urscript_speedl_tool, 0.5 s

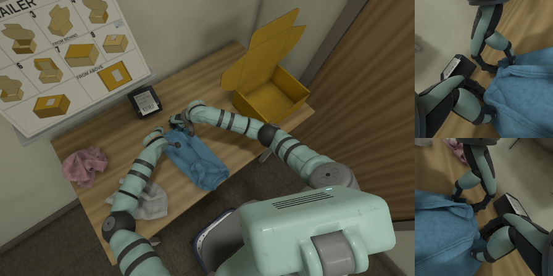R -108 882 459, 1 100 0, -94 1 34, 30, tips 12 17 105, 18 59 106, 3 60 106. L -174 884 400, 0 100 0, 24 0 -97, 30, tips 13 -18 104, 18 -60 105, 3 -60 105. Base. Camera 897, 3 91 42, 100 -3 0

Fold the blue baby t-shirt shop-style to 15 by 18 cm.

speedl(in_tool([0.000, -0.016, 0.003, 0.00, 0.00, 0.00]), a=5) # right
rq_move(218) # right
set_thumb([0.000, 0.010, 0.000]) # right
set_index([0.000, -0.016, 0.001]) # right
set_middle([0.000, -0.015, 0.001]) # right
speedl(in_tool([-0.001, 0.016, 0.003, 0.00, 0.00, 0.00]), a=5) # left
rq_move(209) # left
set_thumb([0.000, -0.008, 0.000]) # left
set_index([0.000, 0.010, 0.000]) # left
set_middle([0.000, 0.014, 0.000]) # left
set_base([0.000, 0.000, 0.000])
